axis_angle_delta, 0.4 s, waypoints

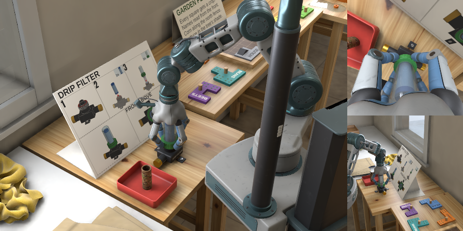R 350 188 69, 0 0 -100, 11 -99 0, 52, tips 0 -34 156, 34 0 157, 0 37 157, -36 0 157. Base. Camera -688 840 1099, 67 -43 -61, -54 -84 0

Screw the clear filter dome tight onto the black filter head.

position: 0.0 -0.2 0.1; rotation: 0.01 0.00 -1.00 3.2; gripper: 6.2; thumb: 0.0 -0.6 0.0; index: 0.6 0.0 0.0; middle: 0.0 0.6 0.0; ring: -0.5 0.0 0.0
base: 0.0 0.0 0.0
